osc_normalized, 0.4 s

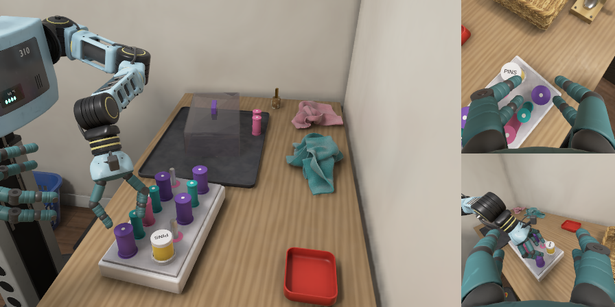R 426 -321 323, 60 76 -26, 74 -65 -17, 112, tips 19 -66 131, 19 66 131, -19 66 131, -19 -66 131. L 489 -206 163, 34 -39 -86, -76 -66 0, 49, tips 19 33 131, 19 -32 131, -19 -33 131, -19 32 131. Base. Camera 864 -713 682, -23 82 -53, 96 27 -1

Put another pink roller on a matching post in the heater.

[0.000, 0.000, 0.000, 0.000, 0.000, 0.000, -1.00, 0.000, 0.000, 0.000, 0.000, 0.000, 0.000, 0.000, 0.000, 0.000, 0.000, 0.000, 0.000, 0.121, 0.609, 0.094, 0.010, 0.011, 0.279, 0.41, 0.000, -0.036, -0.004, 0.000, 0.046, -0.007, 0.000, 0.044, -0.004, 0.000, -0.048, -0.007, 0.000, 0.000, 0.000]
